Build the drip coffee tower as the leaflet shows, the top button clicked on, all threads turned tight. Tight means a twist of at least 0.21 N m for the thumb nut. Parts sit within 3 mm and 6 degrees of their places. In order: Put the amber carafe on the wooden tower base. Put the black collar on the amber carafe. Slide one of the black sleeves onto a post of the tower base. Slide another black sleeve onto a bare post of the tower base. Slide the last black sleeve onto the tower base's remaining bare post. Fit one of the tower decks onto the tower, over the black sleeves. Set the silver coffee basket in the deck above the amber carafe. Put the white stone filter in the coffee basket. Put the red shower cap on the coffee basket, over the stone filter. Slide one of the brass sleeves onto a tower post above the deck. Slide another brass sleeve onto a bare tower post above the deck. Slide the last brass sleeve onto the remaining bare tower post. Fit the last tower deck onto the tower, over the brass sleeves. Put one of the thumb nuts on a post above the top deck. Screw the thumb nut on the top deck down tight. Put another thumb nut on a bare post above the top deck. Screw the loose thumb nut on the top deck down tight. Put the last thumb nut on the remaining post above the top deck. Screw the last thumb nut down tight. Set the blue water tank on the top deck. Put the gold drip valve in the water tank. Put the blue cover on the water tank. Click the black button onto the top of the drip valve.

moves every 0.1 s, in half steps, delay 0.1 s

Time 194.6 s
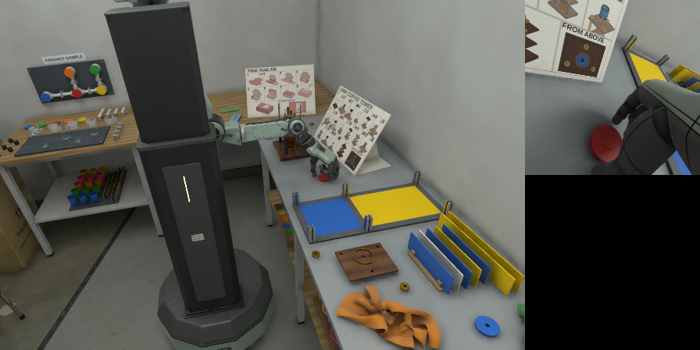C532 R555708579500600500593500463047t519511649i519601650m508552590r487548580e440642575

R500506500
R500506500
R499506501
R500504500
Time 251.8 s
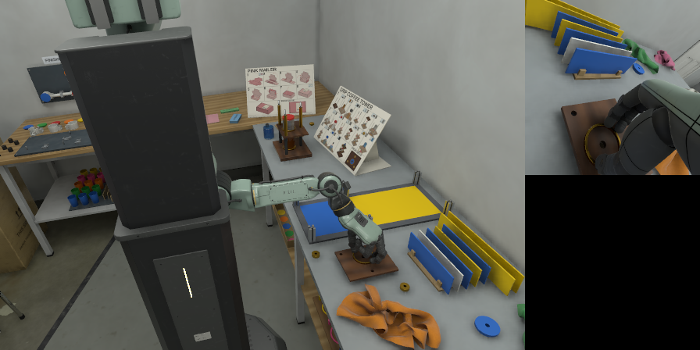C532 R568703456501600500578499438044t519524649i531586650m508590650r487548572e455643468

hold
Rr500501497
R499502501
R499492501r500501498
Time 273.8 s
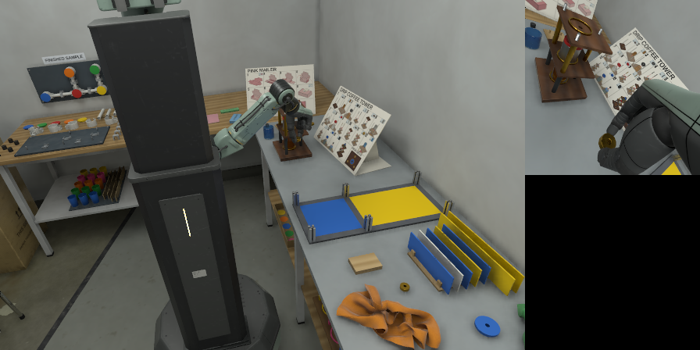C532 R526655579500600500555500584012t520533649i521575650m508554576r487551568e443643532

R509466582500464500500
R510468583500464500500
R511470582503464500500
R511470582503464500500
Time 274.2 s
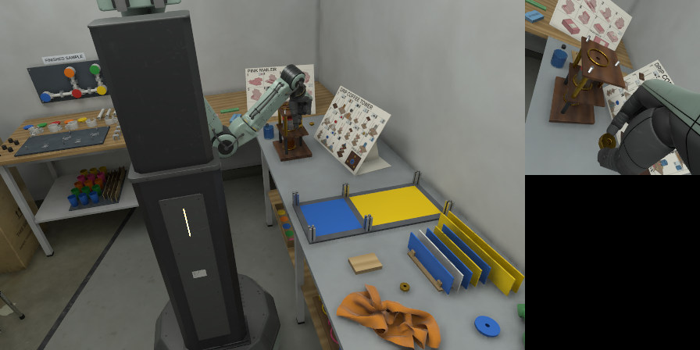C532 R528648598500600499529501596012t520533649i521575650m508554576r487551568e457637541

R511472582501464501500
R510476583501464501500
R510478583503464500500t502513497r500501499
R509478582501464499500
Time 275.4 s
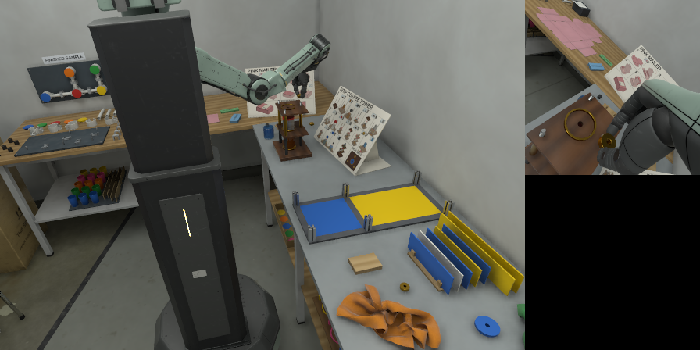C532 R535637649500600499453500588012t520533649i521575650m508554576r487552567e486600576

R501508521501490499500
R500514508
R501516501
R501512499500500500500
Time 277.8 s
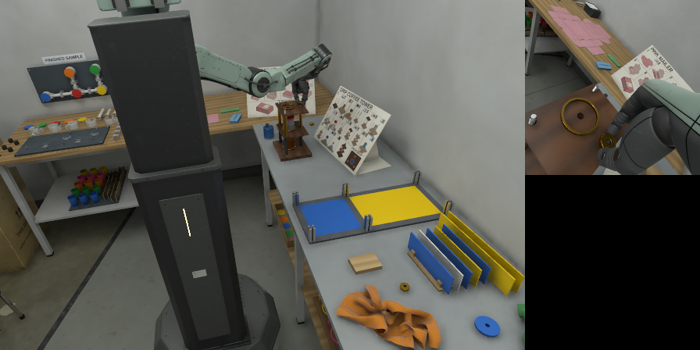C532 R535648652500600500449500586012t520534649i521575650m508554576r487552567e487598577

Rt501503499i501497499m500500501r500500501
Rt500496500i500504500m500500503r500499502
Rt498496500i502504500m500500504r500499503
Rt492498500i508502500r500499503
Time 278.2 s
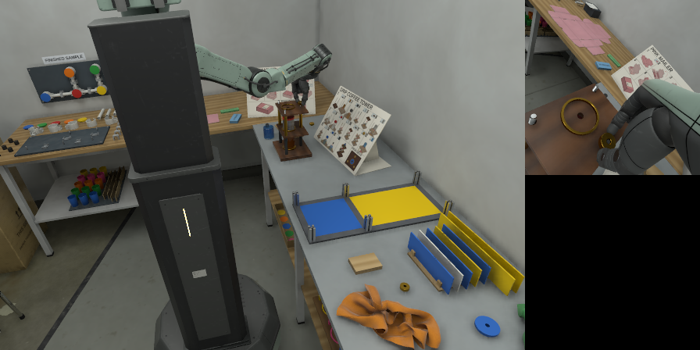C532 R535648652500600500449500586016t520531649i522578650m508554579r487551569e487598577

Rt485503500i513497500m500500503r500500503
Rt483508500i515493500r500500502
Rt488509500i510491500m500500502r500500502
Rt497509500i503491499
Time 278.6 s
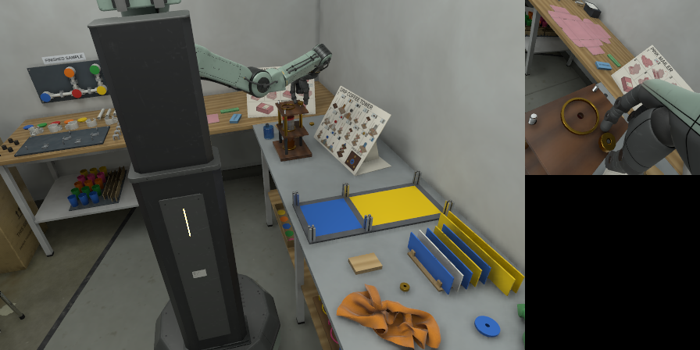C532 R535648652500600500449500586008t502536649i538573651m508554582r487551572e487598577

Rt505509499i496491498m500500501
Rt508509499i494491498m500500501
Rt508505500i495494499r500500501
Rt509504500i496495498m500500501
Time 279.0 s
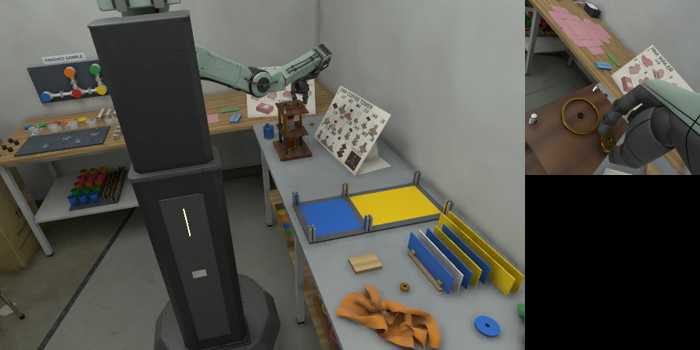C532 R535648652500600500449500586000t504541649i536568650m508554583r487551573e487598577

Rt509503500i495495498
Rt510503499i494496497
Rt511504498i492496497
Rt512505498i492495497m500500501
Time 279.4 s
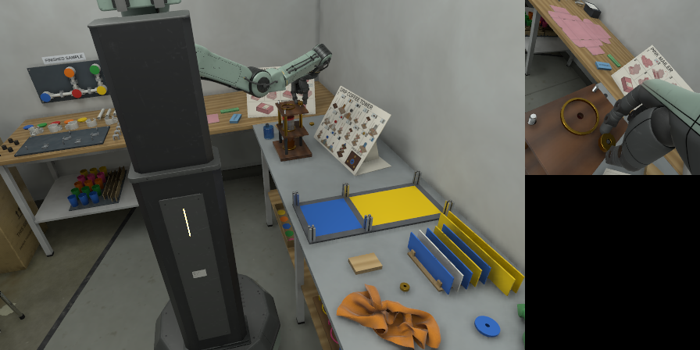C532 R535649652500600500449500586006t510537649i531572650m508554584r487551573e487598577

Rt512506498i492494498
Rt511507498i494493498
Rt509508498
Rt504498500i498502500
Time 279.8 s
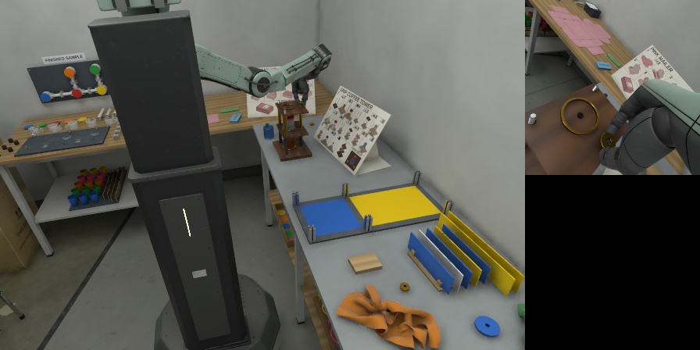C532 R535649652500600500449500586011t520535649i521575650m508554584r487551573e487598577

Rt503495500i499505500
Rt501495500r500499501
Rt495497500i504503500
Rt487501500i512499500
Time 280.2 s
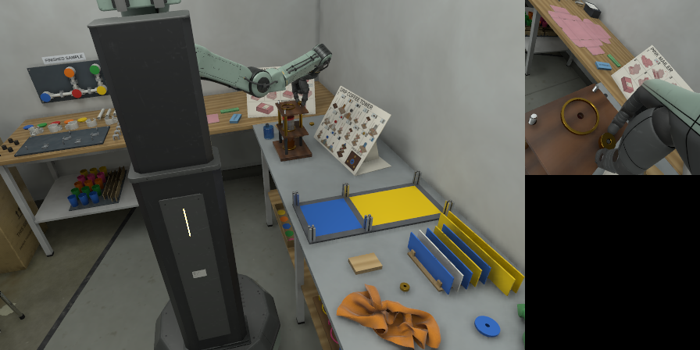C532 R535648652500600500449500586018t521530649i521579650m508554585r487550574e487598577

Rt482506500i517494500
Rt484509500i515491500
Rt492510499i506491499
Rt502510499i498491498
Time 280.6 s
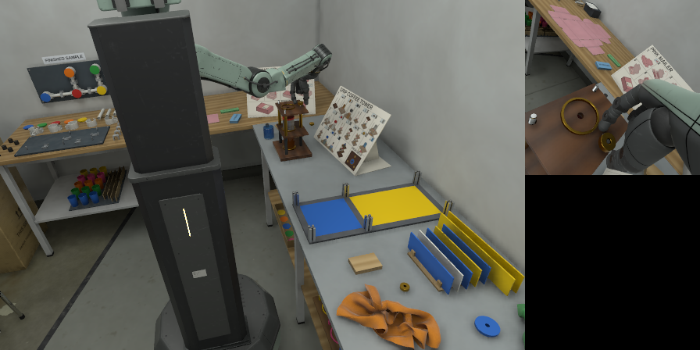C532 R535648652500600500449500586006t501537649i540571650m508554585r487550574e487598577

Rt507510499i494490498
Rt509506500i495493499
Rt508504500i496495499
Rt508503500i495496498
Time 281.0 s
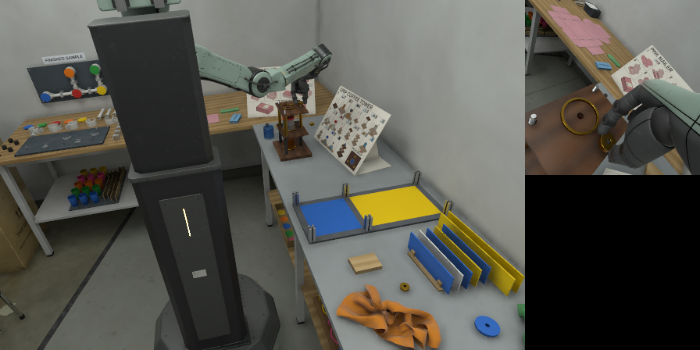C532 R535648652500600500449500586000t505542649i536568650m508554585r487550574e487598577

Rt509503499i494496497
Rt511503499i493497498
Rt512504499i492496498
Rt513505499i492495498
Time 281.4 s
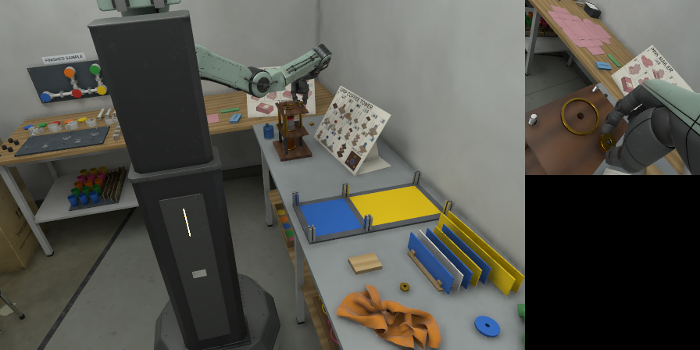C532 R535648652500600500449500586008t510537649i529573651m508554585r487550574e487598577

Rt512507498i493494498
Rt511508498
Rt506499500i497501500
Rt503497500i498503500
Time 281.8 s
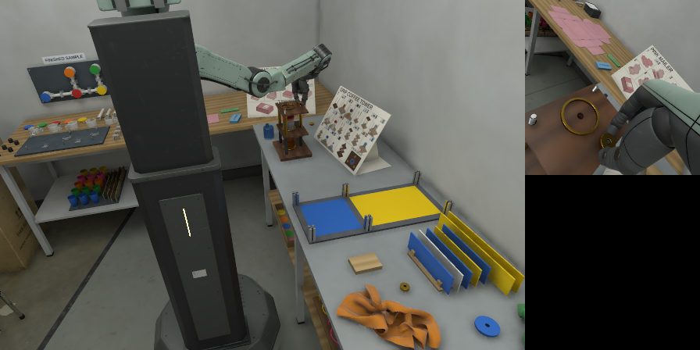C532 R535648652500600500449500586012t521534649i521575651m508554585r487550574e487598577

Rt502495499i499505499
Rt498496499i502504499
Rt490499500i509501500
Rt483504500i515496500
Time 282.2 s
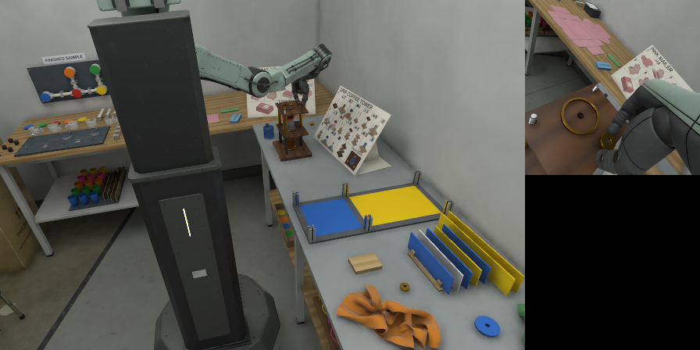C532 R535648652500600500449500586018t519529649i524580650m508554585r487550574e487598577

Rt482509500i516492500
Rt489510500i510491500
Rt499510500i502491500
Rt506510499i495490498
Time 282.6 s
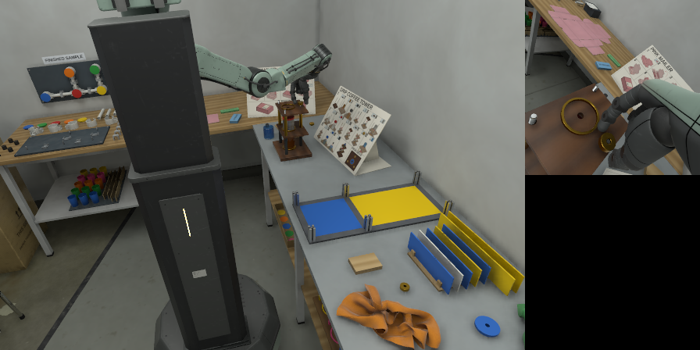C532 R535648652500600500449500586003t502539649i539570650m508554585r487550574e487598577

Rt508509499i494490497
Rt508504500i495494498
Ri495495498
Rt509503499i494496498
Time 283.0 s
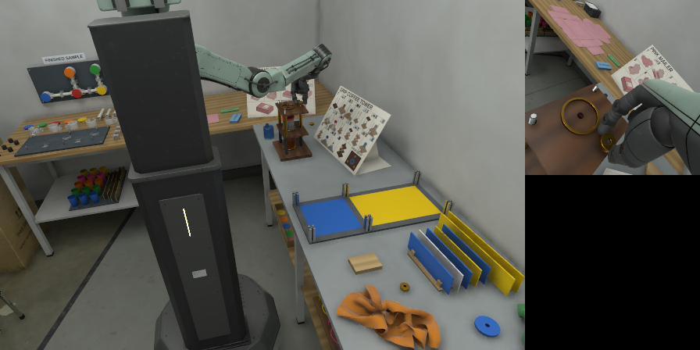C532 R535648652500600500449500586001t505541649i536568650m508554585r487550574e487598577

Rt511503499i494496498
Rt512503498i492496497
Rt513505498i492495497
Rt512506498i492494497
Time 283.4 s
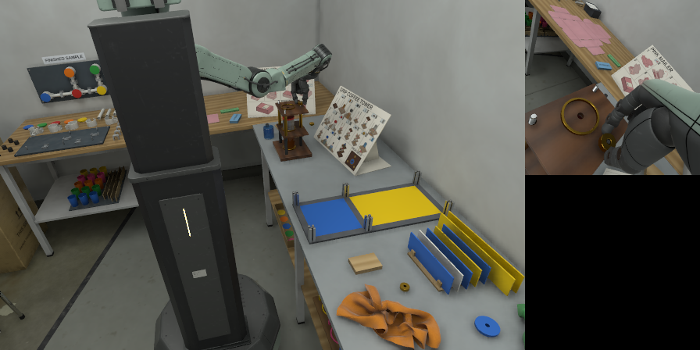C532 R535649652500600500449500586009t512536649i527574650m508554585r487550574e487598577

Rt511508498i495493498
Rt509509498
Rt504498500i498502500
Rt502495500i498505500
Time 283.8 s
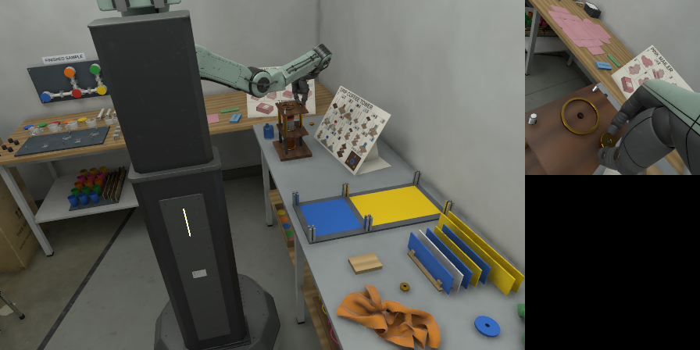C532 R535648652500600500449500586012t521534649i521576650m508554585r487550574e487598577

Rt500495500i499505500
Rt493497500i505502500
Rt485502500i513498500
Rt482507500i517493500
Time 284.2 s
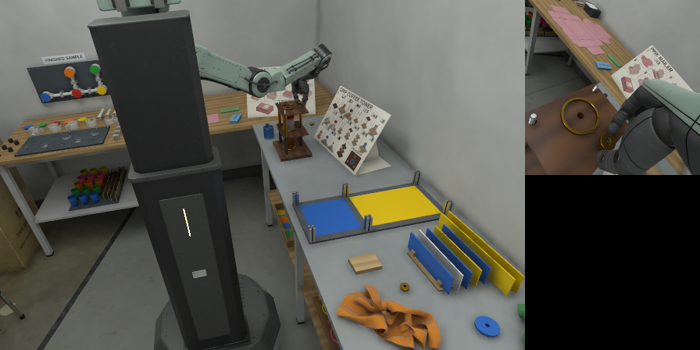C532 R535648652500600500449500586018t515530649i526579651m508554585r487550574e487598577

Rt486510500i513491500
Rt495510499i505491499
Rt503510499i498491498
Rt507510499i494490498
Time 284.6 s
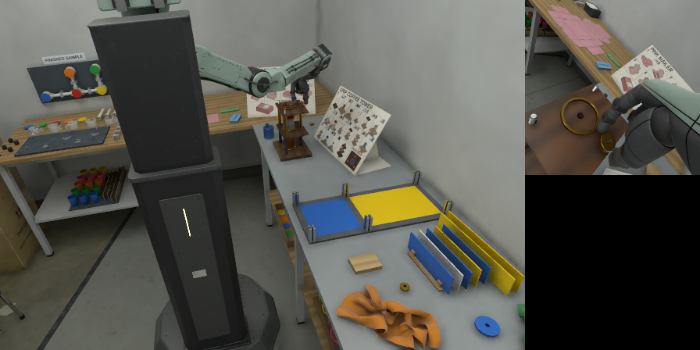C532 R535648652500600500449500586001t503541648i538568650m508554585r487550574e487598577

Rt508505500i495493498
Rt508504500i495494498
Rt509503500i495495498
Rt510503499i494496498
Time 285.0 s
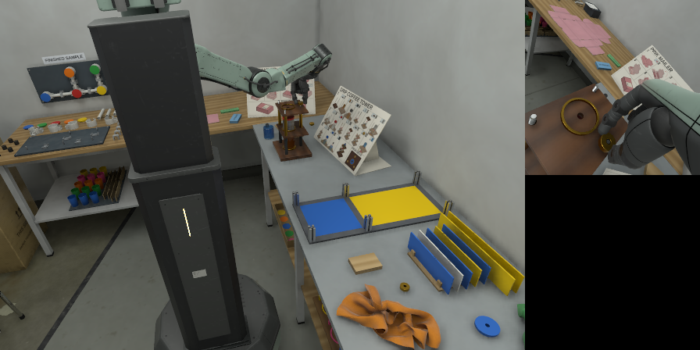C532 R535648652500600500449500586002t505540649i535569650m508554585r487550574e487598577

Rt512503499i493496498
Rt513504498i492496497
Rt513505498i492495497
R500500500t512507498i493493497
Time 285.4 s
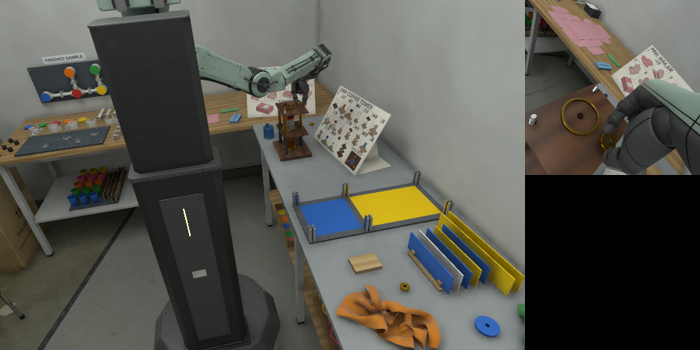C532 R535649652500600500449500586010t515535649i526574650m508554585r487550574e487598577

Rt510508498i496492498
Rt504499500i497501500
Rt502496500i499504500
Rt501495500i499505500
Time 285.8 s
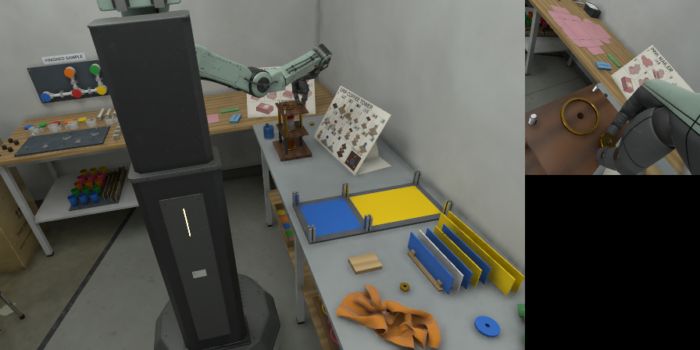C532 R535648652500600500449500586014t521533649i521577650m508554585r487550574e487598577

Rt496496500i503503500
Rt488500500i510500500
Rt482506500i516495500
Rt483509500i515492500
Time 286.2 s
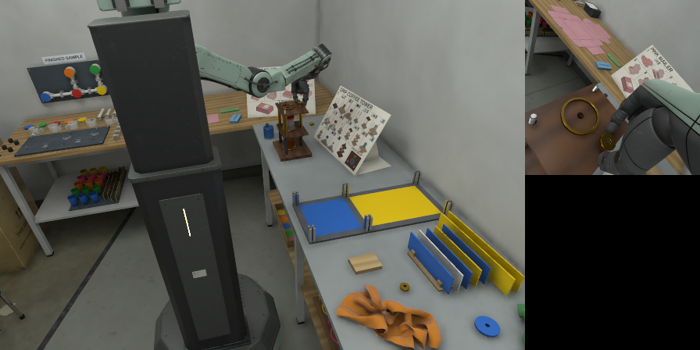C532 R535648652500600500449500586016t510531649i531578650m508554585r487550574e487598577

Rt491510500i508491500
Rt500510500i500491499
Rt507510499i495490498
Rt508509499i494491498
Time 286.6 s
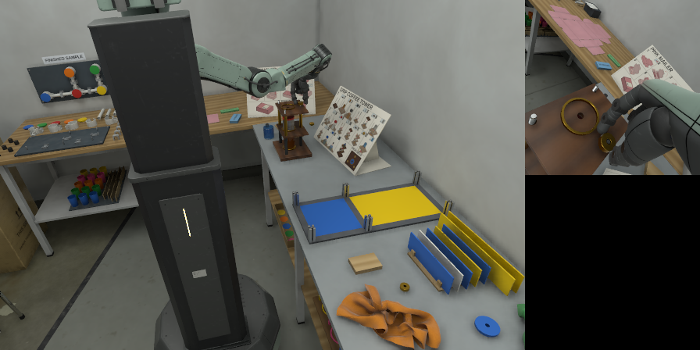C532 R535648652500600500449500586000t503542649i537568650m508554585r487550574e487598577

Rt508504499i495494498
Rt509504500i496495498
Rt510503499i495496497
Rt511503499i493496497
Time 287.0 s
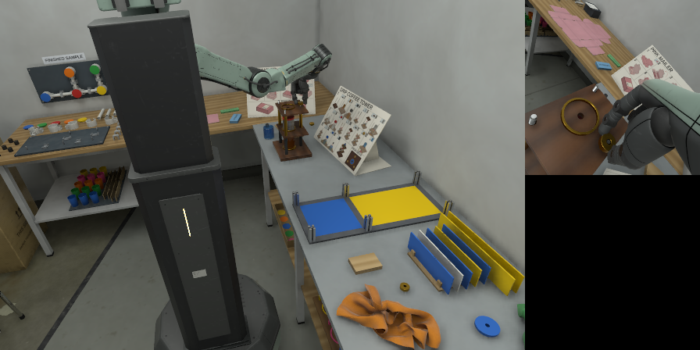C532 R535649652500600500449500586003t506540649i534569650m508554585r487550574e487598577

Rt512504498i492496497
Rt513505499i492495498
Rt512507498i493494498
Rt511508498i495493498
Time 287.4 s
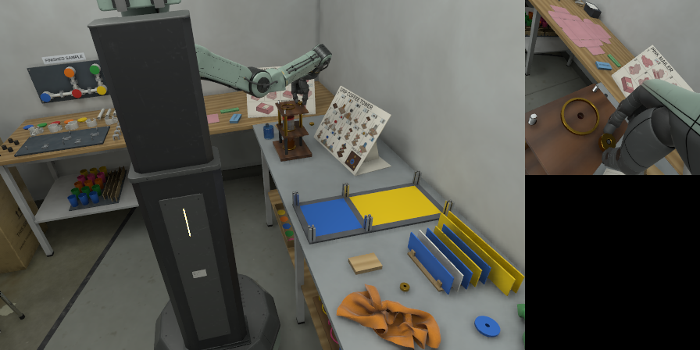C532 R535649652500600500449500586010t516535649i524574650m508554585r487550574e487598577

hold
Rt504498500i498503500
Rt502495500i499505500
Rt499495500i500505500
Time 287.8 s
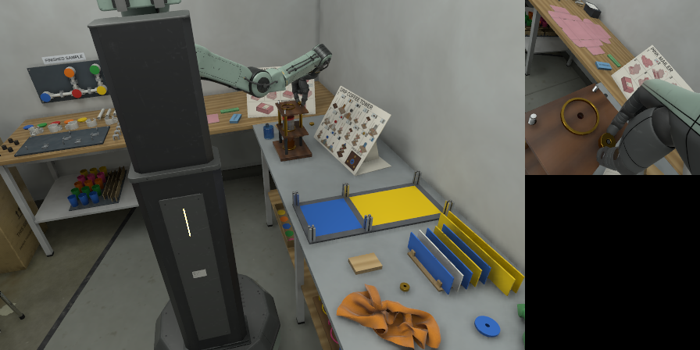C532 R535648652500600500449500586014t522532649i521577650m508554585r487550574e487598577

Rt492498500i507502500
Rt484503500i514497500
Rt482508500i517492500
Rt487510500i512491500
